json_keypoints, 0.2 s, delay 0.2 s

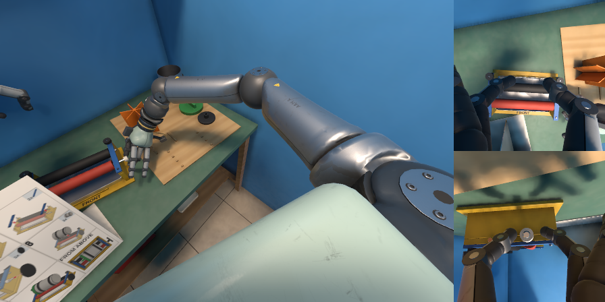R 600 141 891, -10 71 -70, -99 -14 0, 33, tips 0 -27 145, 23 98 133, 0 23 147, -23 99 132. L 688 322 1121, 46 6 -88, 14 -99 0, 39, tips 0 29 145, 23 -100 131, 0 -27 146, -23 -103 129. Base. Head -27 54. Camera 122 -32 1414, 53 -27 -81, -45 -89 0
{"right": {"points": [612.1, 56.3, 975.4, 626.4, 145.0, 891.5, 573.7, 137.4, 891.4], "thumb": [0.0, -27.4, 145.4], "index": [23.0, 97.8, 133.2], "middle": [0.0, 23.4, 146.7], "ring": [-23.0, 99.2, 132.2]}, "left": {"points": [632.4, 314.0, 1227.4, 692.1, 292.7, 1121.4, 684.0, 350.7, 1121.4], "thumb": [0.0, 28.9, 144.9], "index": [23.0, -100.2, 131.3], "middle": [0.0, -27.3, 146.3], "ring": [-23.0, -102.7, 129.2]}, "base": [0.0, 0.0, 0.000], "head": [-0.467, 0.937]}

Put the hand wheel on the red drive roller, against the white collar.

{"right": {"points": [616.7, 8.7, 1025.7, 631.5, 96.7, 941.3, 579.9, 89.0, 940.4], "thumb": [0.0, -26.9, 145.4], "index": [23.0, 102.0, 129.3], "middle": [0.0, 23.3, 146.7], "ring": [-23.0, 101.7, 130.3]}, "left": {"points": [633.0, 259.2, 1223.5, 693.8, 225.4, 1121.4, 694.2, 283.9, 1119.1], "thumb": [0.0, 28.7, 145.0], "index": [23.0, -103.8, 127.8], "middle": [0.0, -28.2, 146.4], "ring": [-23.0, -102.3, 129.5]}, "base": [0.1, 0.1, 0.000]}
